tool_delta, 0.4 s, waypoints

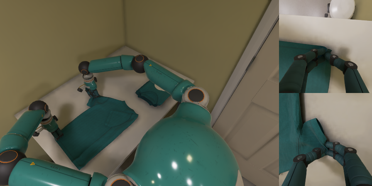R -283 850 723, 1 100 0, -77 1 64, 0, tips 0 -6 141, 12 7 144, -12 7 143. L -432 850 452, -1 100 0, -77 -1 63, 0, tips 0 6 142, 12 -8 144, -12 -8 144. Base. Camera 1646, 0 75 66, 100 -1 0

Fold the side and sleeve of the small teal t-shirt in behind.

R500499496t500516491i500486494m500487494 L501499498t500483491i500515493m500514494 B499500500
